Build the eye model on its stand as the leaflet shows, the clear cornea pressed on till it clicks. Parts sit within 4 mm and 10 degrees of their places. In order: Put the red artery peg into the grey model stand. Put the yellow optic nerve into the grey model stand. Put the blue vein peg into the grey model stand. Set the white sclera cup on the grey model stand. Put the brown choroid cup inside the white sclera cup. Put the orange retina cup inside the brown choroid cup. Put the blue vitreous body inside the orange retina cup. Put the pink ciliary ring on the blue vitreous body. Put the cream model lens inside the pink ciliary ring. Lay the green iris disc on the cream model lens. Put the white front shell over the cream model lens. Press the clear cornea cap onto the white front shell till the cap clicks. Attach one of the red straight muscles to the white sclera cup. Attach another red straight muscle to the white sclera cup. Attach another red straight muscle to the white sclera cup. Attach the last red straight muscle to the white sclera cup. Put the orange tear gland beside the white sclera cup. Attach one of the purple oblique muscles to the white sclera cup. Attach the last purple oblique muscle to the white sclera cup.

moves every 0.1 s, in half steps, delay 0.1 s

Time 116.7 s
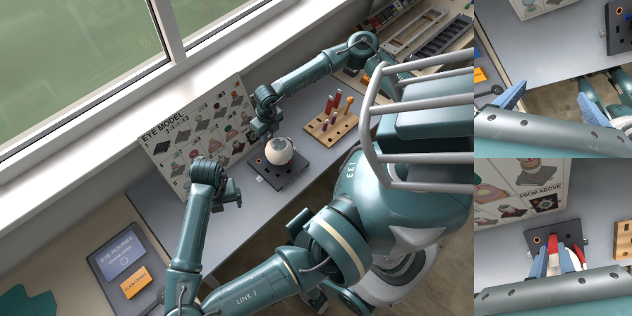C559 R503717403502600501575498566021e572645426 L467694327500600500598500519100e458652254

R500512500
R500512500
R500512500
R500512500
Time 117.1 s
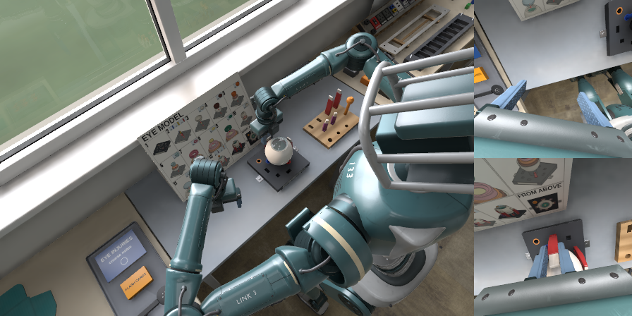C559 R503719403501600501576498566021e572646427 L467694327500600500598500519100e458652254

R500508500
hold
hold
R500502500500500500511
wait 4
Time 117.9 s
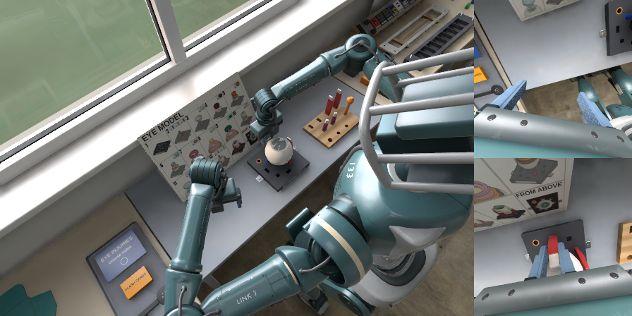C559 R503721403501600501576498566021e572647427 L467694327500600500598500519100e458652254

hold
hold
hold
R500492500
